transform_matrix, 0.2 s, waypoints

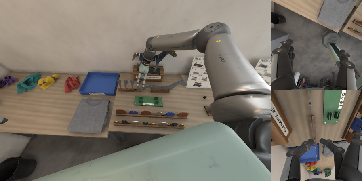R 638 -204 185, -2 27 -96, -95 30 11, 15, tips 0 -18 145, 23 101 131, 0 15 147, -23 101 131. L 340 446 460, 0 0 -100, 0 -100 0, 126, tips 0 76 145, 23 -74 147, 0 -74 147, -23 -74 147. Base. Head -16 53. Camera 125 -20 751, 57 -17 -80, -28 -96 0
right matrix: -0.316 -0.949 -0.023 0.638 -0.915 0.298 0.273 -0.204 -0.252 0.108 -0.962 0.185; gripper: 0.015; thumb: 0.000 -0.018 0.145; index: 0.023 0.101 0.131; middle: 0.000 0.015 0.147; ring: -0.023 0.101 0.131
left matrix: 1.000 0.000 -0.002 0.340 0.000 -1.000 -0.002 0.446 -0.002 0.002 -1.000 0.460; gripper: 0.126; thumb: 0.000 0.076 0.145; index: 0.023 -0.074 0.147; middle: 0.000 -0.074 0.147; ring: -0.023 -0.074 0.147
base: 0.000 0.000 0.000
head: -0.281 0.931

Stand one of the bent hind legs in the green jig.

right matrix: -0.310 -0.950 -0.035 0.644 -0.917 0.289 0.275 -0.203 -0.251 0.117 -0.961 0.163; gripper: 0.000; thumb: 0.000 -0.010 0.145; index: 0.023 0.103 0.130; middle: 0.000 0.007 0.147; ring: -0.023 0.103 0.130
left matrix: 1.000 0.000 -0.001 0.340 0.000 -1.000 -0.001 0.445 -0.001 0.001 -1.000 0.460
base: -0.001 -0.001 0.000
head: -0.279 0.930
